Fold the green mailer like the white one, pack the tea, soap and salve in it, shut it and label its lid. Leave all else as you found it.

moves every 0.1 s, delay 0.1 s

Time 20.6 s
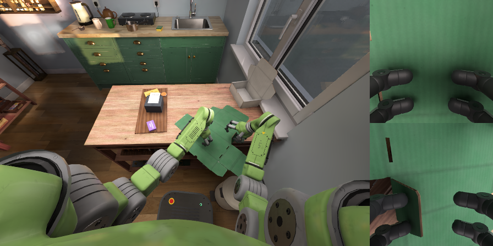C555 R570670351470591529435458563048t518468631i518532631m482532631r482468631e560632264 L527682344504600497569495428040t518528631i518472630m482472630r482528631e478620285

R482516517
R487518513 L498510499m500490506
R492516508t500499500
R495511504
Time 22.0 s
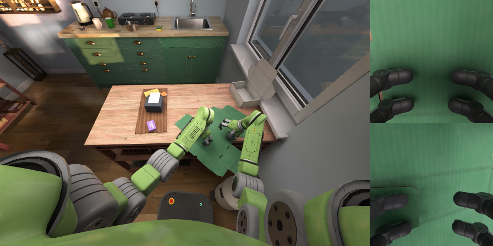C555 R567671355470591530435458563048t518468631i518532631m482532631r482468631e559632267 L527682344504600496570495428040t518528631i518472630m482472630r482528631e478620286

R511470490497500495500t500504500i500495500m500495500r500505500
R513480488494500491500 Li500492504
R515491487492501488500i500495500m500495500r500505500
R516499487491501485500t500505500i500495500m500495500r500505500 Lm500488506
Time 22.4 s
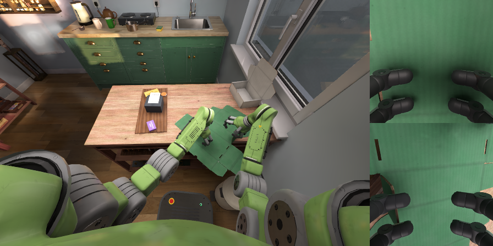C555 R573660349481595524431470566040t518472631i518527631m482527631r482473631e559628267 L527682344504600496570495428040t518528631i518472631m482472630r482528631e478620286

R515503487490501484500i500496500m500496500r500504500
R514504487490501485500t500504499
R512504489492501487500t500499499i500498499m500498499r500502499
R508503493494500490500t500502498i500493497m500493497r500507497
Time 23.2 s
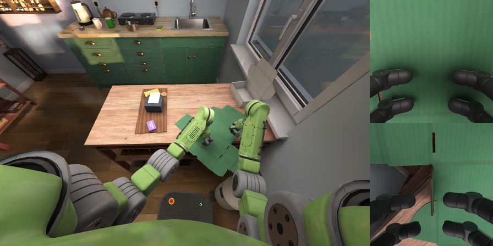C555 R581662341507599508428500570027t518477630i518520629m482520629r482480629e557625267 L527682344504600496570495428040t518528631i518472631m482472630r482528631e478620286

Rr500497501
hold
hold
R500502502
hold
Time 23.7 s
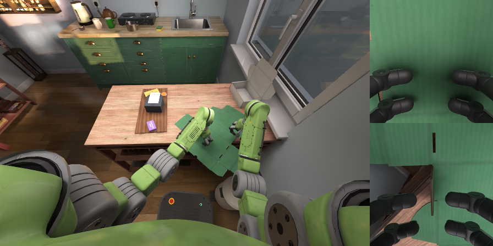C555 R581662342507599508428500570030t518477631i518523630m482523630r482477631e557625267 L527682344504600496570495428040t518528631i518472631m482472630r482528631e478620286

hold
Lm500488506
Li500492504
R500501501t500501500i500499500m500499500r500501500
R499505501
R499510501t500503500i500497500m500497500r500503500
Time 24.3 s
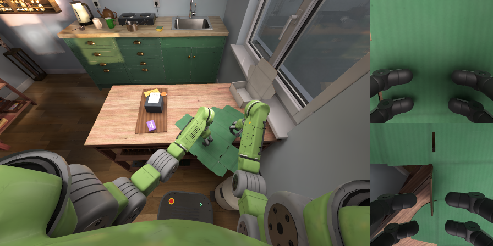C555 R582663342507599508428500570029t518478631i518523630m482523630r482478631e557626267 L527682344504600496570495428040t518528631i518472631m482472630r482528631e478620286

R499515501t500502499i500498499m500498499r500502499
R499518502t500504498i500494497m500494497r500506497
R499519502t500499500i500499500m500499500r500501500
R499517502t500501499i500496499m500496499r500504499
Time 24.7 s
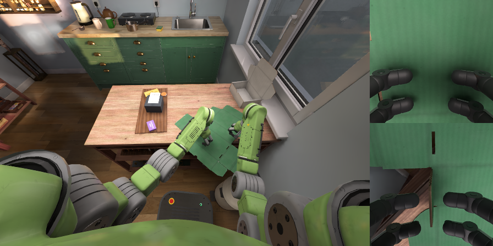C555 R581670342507599508428500570021t518481629i518518629m482518629r482482629e556628267 L527682344504600496570495428040t518528631i518472631m482472630r482528631e478620286

R499513501t500499501i500502502m500502502r500498502
R499508501
hold
R500501500
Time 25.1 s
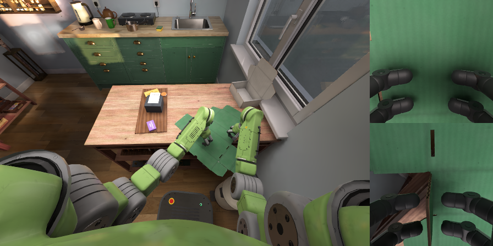C555 R581674342507599508428500570023t518480630i518519630m482519630r482481630e556630266 L527682344504600496570495428040t518528631i518472631m482472630r482528631e478620286

hold
Rt500506500i500495500m500495500r500505500
hold
Ri500495500m500495500r500505500
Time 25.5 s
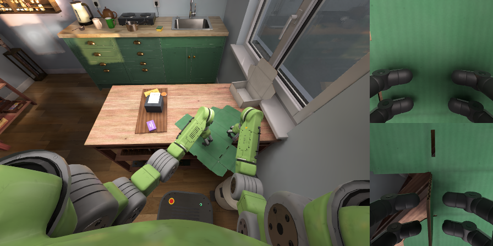C555 R581674342507599508428500570019t518483630i518518631m482518631r482482631e556630266 L527682344504600496570495428040t518528631i518472631m482472630r482528631e478620286

Rt500503500i500495500m500495500r500505500
Ri500495500m500495500r500505500
Rt500502500i500495500m500495500r500505500
Rt500503500i500495500m500495500r500505500
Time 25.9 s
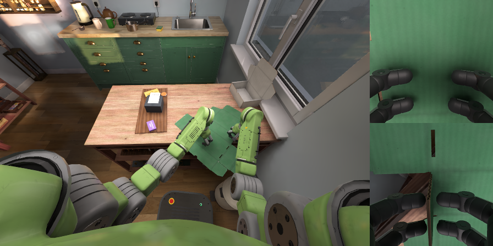C555 R581674342507599508428500570008t518488630i518511631m482511631r482489631e556630266 L527682344504600496570495428040t518528631i518472631m482472630r482528631e478620286

Rt500504500i500495500m500495500r500505500
Rt500504500i500495500m500495500r500505500
Rt500504500i500500499m500500499r500500499
Rt500499500i500498499m500498499r500502499
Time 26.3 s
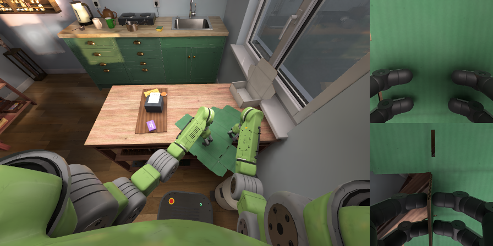C555 R581674342507599508428500570000t518491631i518508631m482508631r482492632e556630266 L527682344504600496570495428040t518528631i518472631m482472630r482528631e478620286

Rt500505496i500490493m500490493r500511493
Rt500510492i500481487m500481487r500519487 L498507499
Rt500514490i500477483m500477483r500524482 L498502499
L497493499
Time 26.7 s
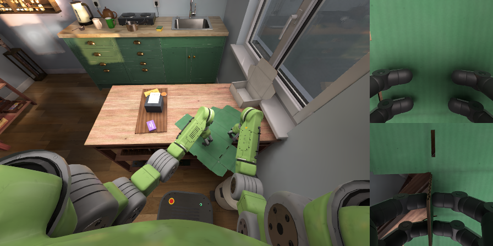C555 R581674342507599508428500570000t518493629i518507630m482507630r482492630e556630265 L527682344504600496569494428041t518528631i518471631m482471631r482528631e478620285

L497482499
L498476499i500502499m500495501
L500477499i500506497m500507496
L500486498i500507497m500510495
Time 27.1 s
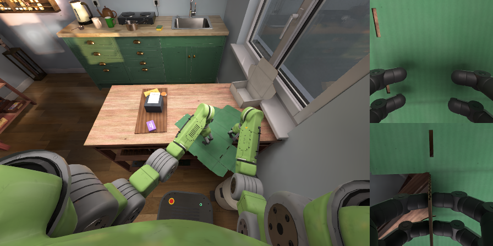C555 R581674341507599508428500570000t518493630i518507630m482507630r482493631e556630264 L527674343505600495569493428045t518528631i518468633m482463635r482528631e477617284

Li500504498m500509496
Lm500505498
hold
hold
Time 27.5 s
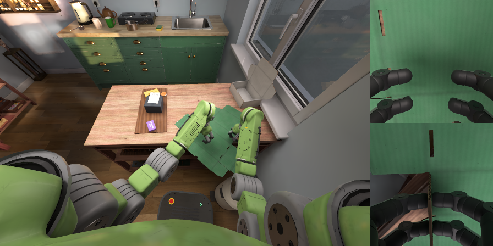C555 R581674341507599508428500570000t518493630i518507630m482507630r482492631e556630264 L527672343505600495569493428041t518528631i518471631m482472631r482528631e477617285

hold
hold
R499499498
hold
R499499498
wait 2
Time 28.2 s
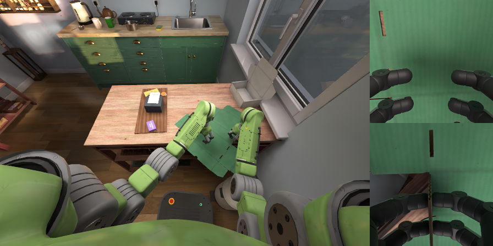C555 R581674341507599508428500570000t518493630i518506630m482507630r482492631e556630264 L527672343505600495569493428041t518528631i518471631m482472631r482528631e477617285

R499499502500498500500 L497499499500498499500t500502500i500498500m500498500r500503500
R500499505500495500500 L495499498500495499500t500504500i500497500m500496500r500504500
R500500509500491499500 L492499496500491498500
R499500513500487499500 L490499494500488496500
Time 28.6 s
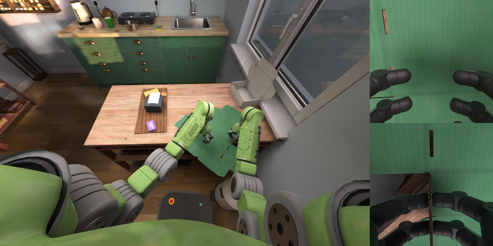C555 R581674343507599508424500565000t518493630i518507630m482507630r482492631e556629266 L525672342507600495574492433046t518532631i518469631m482469631r482531631e475618283

R498500515500485500500 L489499493500486496500
R498500516500485500500 L489499494500485496500
R497500516500485500500 L489499494499484496500
R496500516501484500500 L489500493499485495500
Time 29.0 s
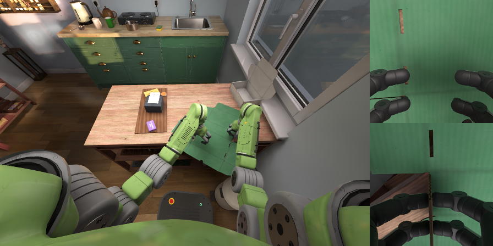C555 R581674351505599509410500544000t518493630i518507630m482507630r482492631e558627272 L521672340515599497587485454047t518532631i518469631m482468631r482532631e470622278

R495500515501484500500 L489499493500485496500
R494500514500485500500 L488499493500485496500
R493500514500485500500 L488499494499485496500
R492500514500484500500 L489500494499485496500
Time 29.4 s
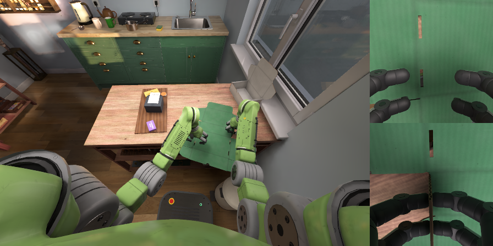C555 R579674357503599510403500526000t518493630i518507630m482507630r482492631e558625277 L516671338521598501594480472047t518532631i518469631m482468631r482532631e464626272

R491500513501484500500 L489499494499485496500
R490500512501485500500 L489499493500485496500
R489500511500485500500 L489499493500484495500
R488500511500484500500 L489500493500484495500
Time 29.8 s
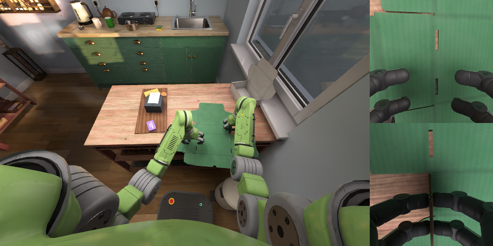C555 R575674363501599510400500503000t518493630i518507630m482507630r482492631e558623282 L512671335527596506596474494047t518532631i518469631m482468631r482532631e460629266

R488500510500485500500 L489499493499485496500
R487500510500485500500 L489499493499485496500
R486500509500485501500 L489499493500485496500
R486500507500485501500 L489500493500485496500
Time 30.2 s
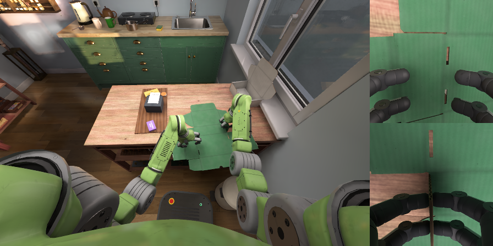C555 R569674367498599510402500481000t518493630i518507630m482507630r482492631e557621286 L508671333531594512593468516047t518532631i518469631m482468631r482532631e455632258

R485500506501484500500 L489499493500485496500
R484500505501484500500 L489499494500485496500
R483500504500485500500 L489499493499485496500
R483500503500485500500 L489499493499485496500
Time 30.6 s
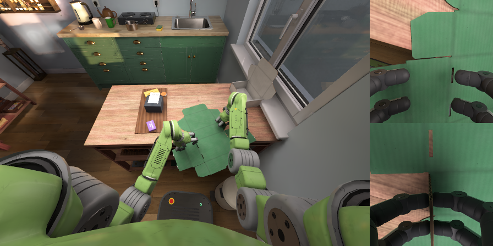C555 R563674370496599510409500459000t518493630i518507630m482507630r482492631e555620288 L503670330533593518585462536047t518532631i518469631m482468631r482532631e452633251

R483500502500485500500 L490499494500486496500
R485500501500487500500 L491500494500487496500
R488500501500490500500 L493500495500490497500
R492500500500493500500 L495500496500493498500
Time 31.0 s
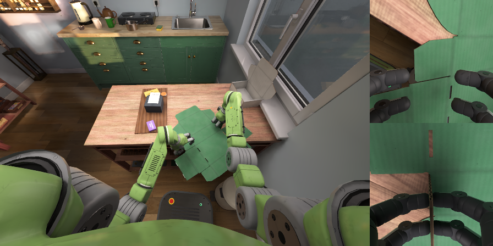C555 R556674371494599509419500442000t518493630i518507630m482507630r482492631e553619289 L499670328534591525574458553047t518532631i518469631m482468631r482532631e449634245

hold
R499500499 L499499499500499500500
hold
hold
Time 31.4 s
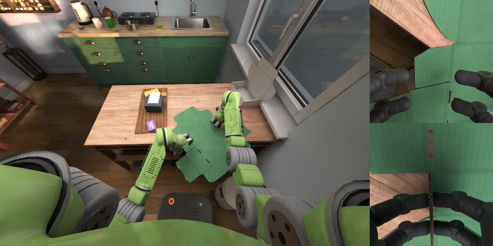C555 R556674371494599508419500441000t518493630i518507630m482507630r482492631e553619289 L499670328534591525573458554047t518532631i518469631m482468631r482532631e448634244

hold
hold
L501500500
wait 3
Rt500507496i500488492m500487492r500513492
Rt500501500i500499500m500499500r500501500
Rt500499500i500501500m500501500r500499500
Rt500498500i500502500m500502500r500498500
Rt500498500i500502500m500502500r500498500
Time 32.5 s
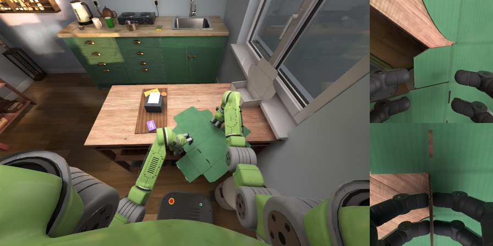C555 R556674371494599508420500441000t518491630i518508631m482508631r482491631e553619289 L499670328534591525573458554047t518532631i518469631m482468631r482532631e448634244

Rt500497500i500502500m500502500r500497500
Rt500491500i500509500m500509500r500491500
Ri500509500m500509500
hold
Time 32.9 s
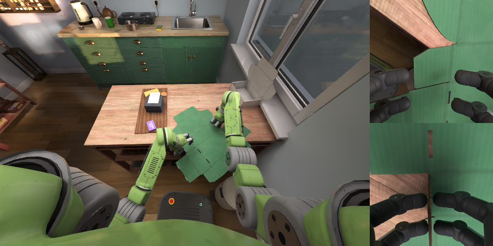C555 R556674371494599508420500441012t518485630i518513631m482513631r482486631e553619289 L499670328534591525573458554047t518532631i518469631m482468631r482532631e448634244

Rr500498500
Rt500500501
hold
R500496500t500496501i500505500m500504500r500496500
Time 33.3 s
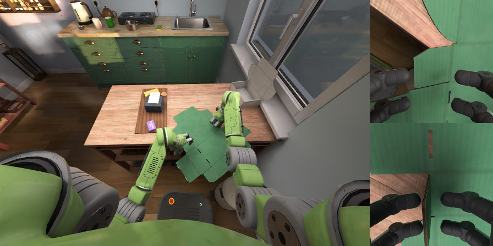C555 R556674371494599508420500441021t518482631i518518631m482518631r482482631e553619289 L499670328534591525573458554047t518532631i518469631m482468631r482532631e448634244

R500489499t500490502i500510500m500510500r500490500
R500481496t500491501
R502475491499499500500
R504478482497499500500t500498499
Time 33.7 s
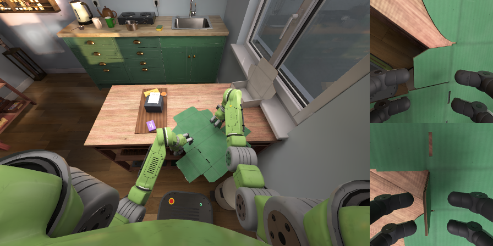C555 R556667369494600508420500440039t518472632i518527631m482527631r482473631e553617288 L499670328534591525573458554047t518532631i518469631m482468631r482532631e448634244

R507486471495500500500
R510496462494500500500t500500499
R511503459493500500500
R509511464494500500500
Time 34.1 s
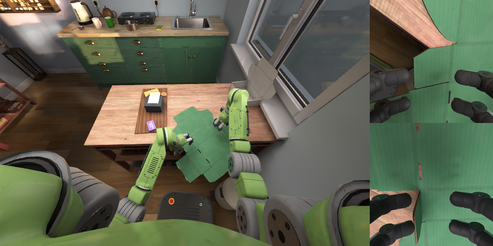C555 R560664355494600501420496440040t518472631i518528631m482528631r482472631e554618280 L499670328534591525573458554047t518532631i518469631m482468631r482532631e448634244

R507521473495500499500
R505529483
R502533492498500500500
R500530497
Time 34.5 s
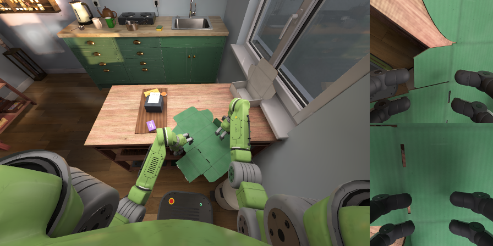C555 R562677347494600496420493441040t518472631i518528631m482528631r482472631e554623274 L499670328534591525573458554047t518532631i518469631m482468631r482532631e448634244

R500522499
R500514499
R500508499
R499504499
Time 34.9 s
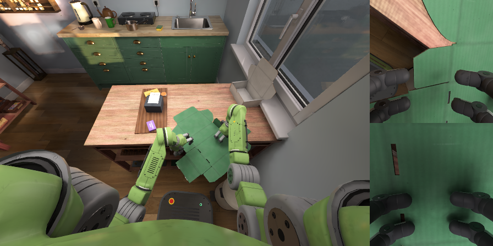C555 R562682348494600496420493441040t518472630i518528631m482528631r482473630e554626274 L499670328534591525573458554047t518532631i518469631m482468631r482532631e448634244

hold
Rr500499501
Rt501499501
R499503498r500498501
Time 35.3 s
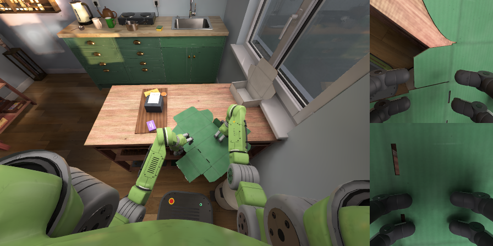C555 R562682348495600497420494441040t519472630i518528631m482528631r482473630e554626274 L499670329534591525573458554047t518532631i518469631m482468631r482532631e449634244

R499504498 L501502500
R499505497r500498502 L501506501
R499506497t500499502 L502514501
R500507497r500498502 L503522502500501500500
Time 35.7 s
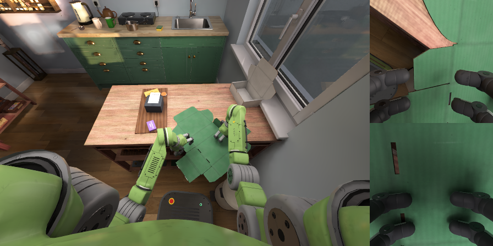C555 R562683348495600497420494441040t519472630i518528631m482528631r482473630e554626274 L500673329534591525573458554048t518532631i518469631m482468631r482532631e449635245

Rr500497502 L504526503
R499508497r500497503 L507525506
Rt500498503 L511517508
R499507497t499498503r500496503 L515505511
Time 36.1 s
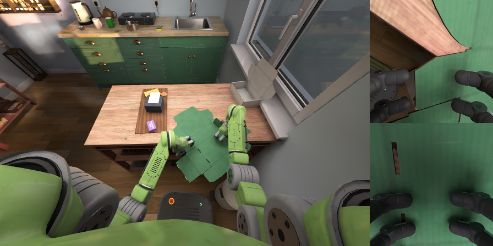C555 R562683348496600497420495441039t519473629i518528631m482528631r482473629e554626274 L503683332534591525573458554048t518532631i518469631m482468631r482532631e450637247

L515494511
Rt499497504 L513483509
Rr500495504 L511476508
L512473509
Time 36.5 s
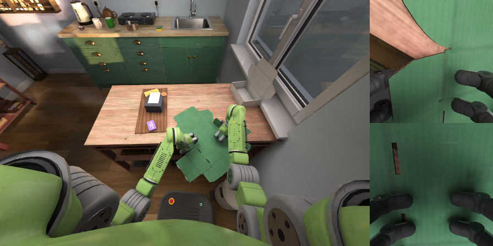C555 R562683348496600497420495441039t518473630i518528631m482528631r482473630e554626274 L508678336534591525573458554049t518532631i518467631m482467631r482532631e453636253

Rr500494504 L516475512i500501499
Rt500497503 L519479515m500501499
L522487517
Rt500496503 L524494518m500502499
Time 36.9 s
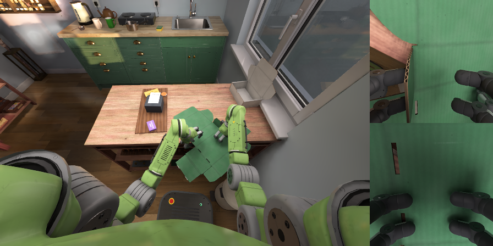C555 R562682348496600497420495441039t518473630i518528631m482528631r482473630e554626274 L517669342534591525573458554049t518532631i518467631m482467631r482532631e458634262

L524502518
Rr500493504 L523509517
Rt501496504 L520515514
L515518511m500501500
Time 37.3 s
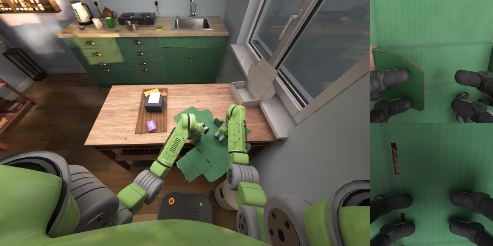C555 R562682348496600498420495441039t518473630i518528631m482528631r482473630e554626274 L526673348534591525573458554049t518532631i518468630m482469630r482532631e464633270

L510516507i500501500m500500501
Rt500495503r500493503 L505511504i500501500
L502506502m500499500
hold
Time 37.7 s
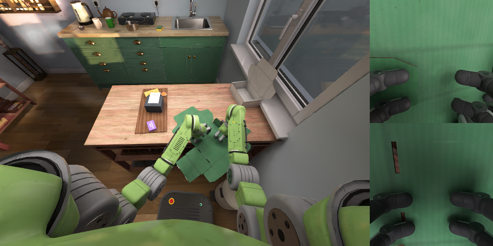C555 R562682348496600498420495441040t519472631i518528631m482528631r482472630e554626274 L529677351534591525573458554048t518532631i518469630m482469630r482532631e466633272

Rr500493503
Li500499501
L500499499m500499501
L499497499
L498490498
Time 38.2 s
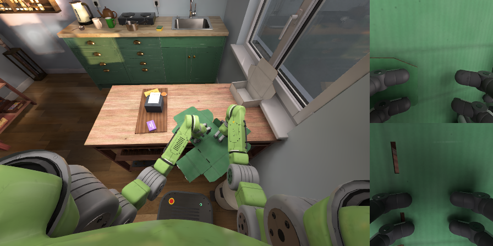C555 R562682348496600497420495441040t519472630i518528631m482528631r482472630e554626274 L528677350534591525573458554048t518532631i518468631m482468631r482532631e465633271

L496480497
L493471495
Rr500493504 L490467492499500502500
L487470490497500506500t500495500i500505500m500505500r500495500
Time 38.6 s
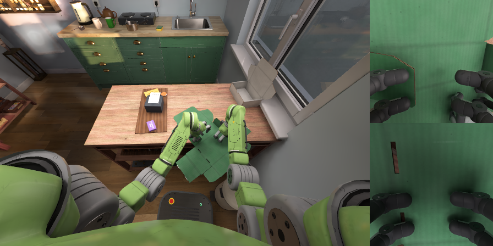C555 R562682348496600497420495441040t519472630i518528631m482528631r482472630e554626274 L524664347533591525574459554048t518532631i518468631m482468631r482532631e464631271

L485480489496499510500
Rt499495504 L485490488494499513500m500505500r500495500
L484498487492499516500t500495500i500505500m500505500r500495500
L484502488492499517500t500495500i500505500m500505500r500496500
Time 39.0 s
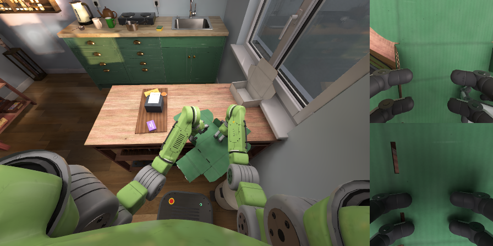C555 R562682348496600497420495441040t518472631i518528631m482528631r482472630e554626274 L518661343517597518578476557037t518527631i518473631m482474631r482526630e466627272

L484504488492499517500
L486503490493499515500t500499499i500505498m500505498r500495499
L491502493495500511500t500501500i500501500m500501500r500499500
L495501496498500506500t500500499i500503499m500503499r500497499
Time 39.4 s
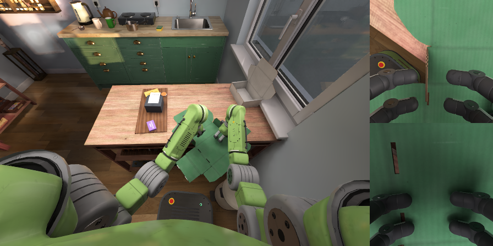C555 R562682348496600497420495441040t518472631i518528631m482528631r482472630e554626274 L511662338496600509581498559029t518524630i518478630m482478630r482522630e469621274

Lt500499501i500499501m500499501r500501501
Rt500495504 Lt500499500
hold
Li500499500m500499500r500501500
hold
Rt501495503
L501501501
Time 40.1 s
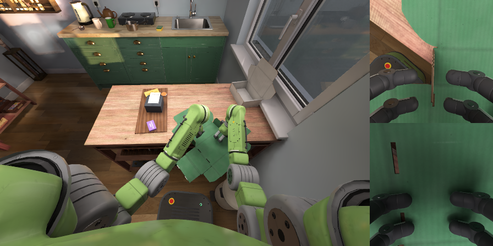C555 R562682348496600498420495441040t519472631i518528631m482528631r482472631e554626274 L510662338494599509581499559029t518523631i518477631m482477631r482523631e469621274

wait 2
Rt500495503
hold
Rr500494504 L500501500t500499500i500501500m500501500r500499500
L501505500
L501509501t500497500i500503500m500503500r500497500
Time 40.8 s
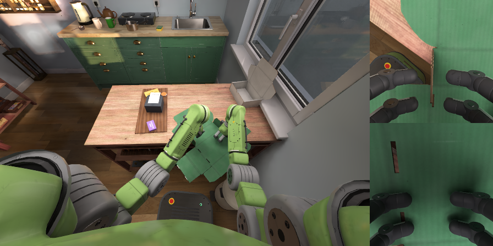C555 R562682348496600498420495441040t519472631i518528631m482528631r482471631e554626274 L511663338494599509581499559028t518522631i518478631m482478631r482522631e469621274

L501514501t500498499i500503499m500503499r500497499
L501518501t500499500i500502500m500501500r500499500
Rt499495503 L501519500t500499500i500503499m500503499r500497499
L501516500i500500501m500500501r500500501
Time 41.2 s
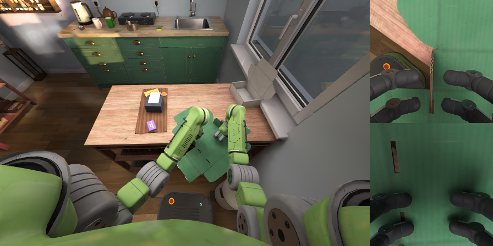C555 R562682348496600498420495441040t519472631i518528631m482528631r482471631e554626274 L511669339494599509581499559024t518520630i518480630m482480630r482520630e469625273

L501512500i500499500
Rr500495504 L500508500500500500500r500501500
L500504500t500501500
Rt500496503
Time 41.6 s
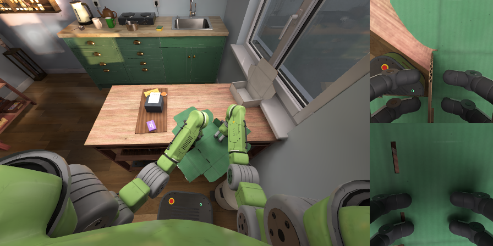C555 R562682348496600498420495441040t518472631i518528631m482528631r482472631e554626274 L511674338494599509580500559023t518519630i518480630m482480631r482520631e469626273

hold
Lt500497500i500502500m500503499r500497500
Rt500496502 Lt500495500i500505500m500506499r500495500
Lt500495500
Lt500496500i500505500m500505500r500495500
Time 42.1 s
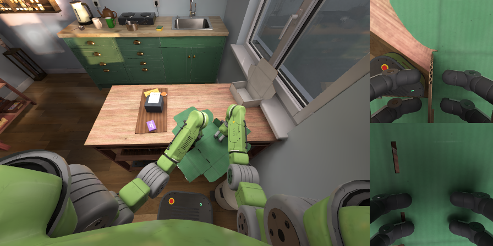C555 R562682348496600498420495441040t518472631i518528631m482528631r482472630e554626274 L511674339494599509581499559018t518517630i518483630m482484630r482517630e469626273

Li500505500m500505500r500495500
Lt500497500i500505500m500505500r500495500
Lt500497500i500505500m500505500r500495500
Rt501496502 Lt500496500i500505500m500505500r500495500
